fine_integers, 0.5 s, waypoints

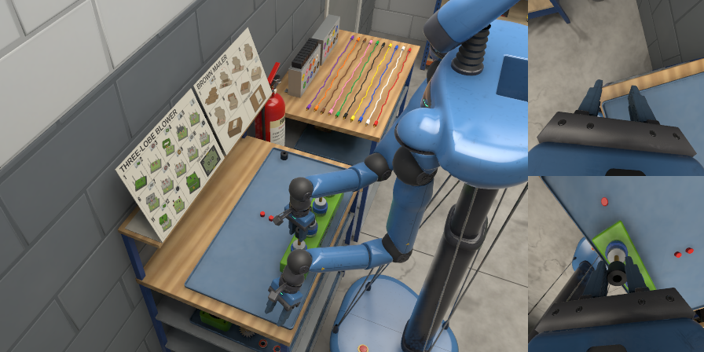R 390 215 198, 1 0 -100, 94 -35 0, 33. L 353 491 127, 18 38 -91, 90 -43 0, 47. Base. Camera 41 1214 1557, 30 -63 -71, -91 -41 -2
38997,21467,19796,25780,17952,134,3327,35333,49148,12749,-24186,-15207,-5351,4710,0,0,0

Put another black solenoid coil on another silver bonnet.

39006,21506,18480,25777,17946,132,2721,35312,49173,12758,-24187,-15208,-5354,4710,-17,16,0
